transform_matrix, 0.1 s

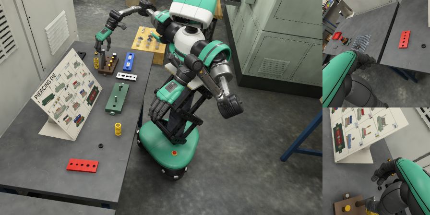R 392 -362 1043, 3 1 -100, 100 8 3, 38, tips 15 21 125, 23 73 125, 6 73 125, -10 40 66, -22 39 60. L 499 338 1189, 0 0 -100, -100 0 0, 96, tips 15 12 123, 21 -106 124, 4 -106 125, -13 -107 122, -28 -104 102. Base. Camera 964 806 1849, -50 -51 -70, -78 61 11
right matrix: -0.082 0.996 0.028 0.392 0.997 0.082 0.013 -0.362 0.011 0.029 -1.000 1.043; gripper: 0.038; thumb: 0.015 0.021 0.125; index: 0.023 0.073 0.125; middle: 0.006 0.073 0.125; ring: -0.010 0.040 0.066; little: -0.022 0.039 0.060
left matrix: 0.002 -1.000 -0.001 0.499 -1.000 -0.002 -0.004 0.338 0.004 0.001 -1.000 1.189; gripper: 0.096; thumb: 0.015 0.012 0.123; index: 0.021 -0.106 0.124; middle: 0.004 -0.106 0.125; ring: -0.013 -0.107 0.122; little: -0.028 -0.104 0.102
base: 0.000 0.000 0.000

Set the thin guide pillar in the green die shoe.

right matrix: -0.021 0.999 0.023 0.393 1.000 0.021 0.004 -0.388 0.004 0.024 -1.000 1.045; thumb: 0.015 0.021 0.124; index: 0.024 0.073 0.125; middle: 0.006 0.074 0.126; ring: -0.010 0.041 0.066; little: -0.021 0.039 0.059
left matrix: 0.002 -1.000 -0.001 0.500 -1.000 -0.002 -0.004 0.339 0.004 0.001 -1.000 1.189
